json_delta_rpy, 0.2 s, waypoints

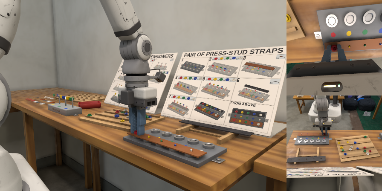R 442 77 33, 0 0 -100, 6 -100 0, 18. Camera 65 -409 212, 63 77 -13, 77 -64 -2

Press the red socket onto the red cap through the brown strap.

{"arm": {"position": {"x": -0.2, "y": -0.1, "z": -0.9}, "rotation": {"roll": -0.3, "pitch": 0.1, "yaw": 0.3}, "grip": 0.24}}
